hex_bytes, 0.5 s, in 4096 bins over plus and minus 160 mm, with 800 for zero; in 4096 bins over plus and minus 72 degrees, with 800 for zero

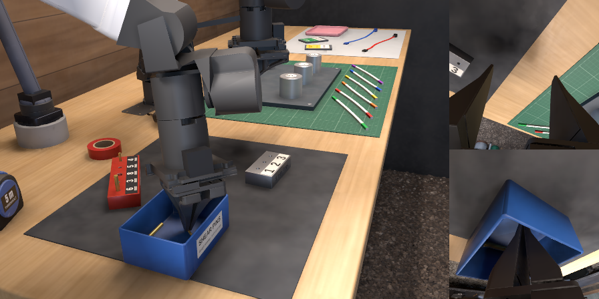R -60 321 487, 9 98 -20, 91 0 40, 2. L 10 230 792, 2 100 -1, -1 1 100, 75. Camera 1190, -1 41 91, 100 3 0

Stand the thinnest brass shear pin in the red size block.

7F67D96047F3874765FBD800800800800800800000
